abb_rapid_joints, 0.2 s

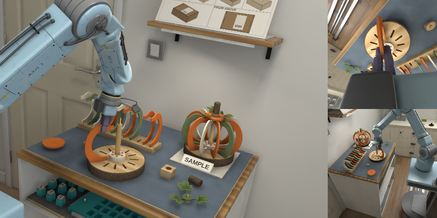R joints 42 42 45 106 -46 64 -151, 517 -75 168, -15 9 -98, 50 87 0, 5. Torso joints 592. Base. Camera -264 -664 610, 85 41 -34, 47 -87 12
MoveAbsJ [41.7,41.6,44.8,106.2,-46.1,64.5,-151.0], vmax, fine, tool0;
g_MoveTo 4.8;
Set_torso [591.6];
Set_base [0.0,0.0,0.0];

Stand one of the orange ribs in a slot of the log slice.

MoveAbsJ [41.7,41.6,44.8,106.3,-46.1,64.3,-150.9], vmax, fine, tool0;
g_MoveTo 14.8;
Set_base [0.0,0.2,0.0];
